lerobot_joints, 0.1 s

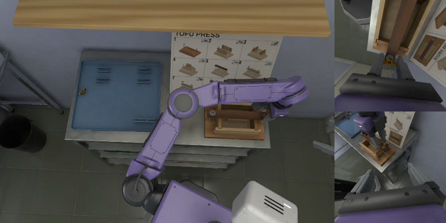R joints 137 74 55 105 121 74 -73, 506 -238 208, 22 73 -64, 96 -29 0, 94. L joints 109 4 83 67 73 113 145, 525 -47 139, 0 0 -100, 87 49 0, 38. Torso joints 668. Base. Camera 64 145 1048, 31 16 -94, 44 -90 -1
{"right_j1.pos": 136.7, "right_j2.pos": 74.2, "right_j3.pos": 54.7, "right_j4.pos": 104.7, "right_j5.pos": 121.0, "right_j6.pos": 73.9, "right_j7.pos": -73.2, "right_grip.pos": 100, "left_j1.pos": 109.2, "left_j2.pos": 3.8, "left_j3.pos": 82.6, "left_j4.pos": 67.1, "left_j5.pos": 73.0, "left_j6.pos": 112.6, "left_j7.pos": 145.1, "left_grip.pos": 40, "t1.pos": 668.0, "forward.pos": 0.0, "left.pos": 0.0, "turn_left.pos": 0.0}

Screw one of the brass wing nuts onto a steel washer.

{"right_j1.pos": 136.7, "right_j2.pos": 74.2, "right_j3.pos": 54.7, "right_j4.pos": 104.8, "right_j5.pos": 121.0, "right_j6.pos": 73.9, "right_j7.pos": -73.1, "right_grip.pos": 100, "left_j1.pos": 108.9, "left_j2.pos": 3.8, "left_j3.pos": 82.5, "left_j4.pos": 67.1, "left_j5.pos": 72.9, "left_j6.pos": 112.2, "left_j7.pos": 145.2, "left_grip.pos": 30, "t1.pos": 668.0, "forward.pos": 0.0, "left.pos": 0.0, "turn_left.pos": 0.0}
